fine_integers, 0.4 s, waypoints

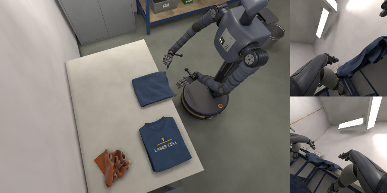R 457 -182 785, 61 73 -31, 19 24 95, 96, tips 15 -12 123, 21 102 125, 4 106 125, -13 107 122, -28 105 102. L 445 42 786, 88 33 -33, -31 -12 -94, 96, tips 15 12 123, 21 -102 125, 4 -106 126, -13 -107 122, -28 -103 103. Base. Camera 902 661 2113, -11 -42 -90, -95 32 -4
45653,-18244,78541,7621,21279,15477,9600,1471,-1209,12302,2077,10187,12543,433,10631,12548,-1288,10709,12160,-2814,10451,10213,44490,4236,78552,-16412,11414,-8077,9600,1460,1169,12312,2078,-10181,12545,417,-10573,12553,-1275,-10704,12176,-2803,-10266,10321,0,0,0

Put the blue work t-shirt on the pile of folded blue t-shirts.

55040,-8455,78896,7527,21039,15783,9583,1463,-1220,12329,2092,10592,12383,435,10568,12543,-1283,10705,12164,-2806,10468,10220,55376,8805,78516,-16200,11214,-8088,9581,1462,1196,12338,2093,-10589,12384,419,-10511,12549,-1270,-10700,12180,-2767,-10387,10308,3,0,0
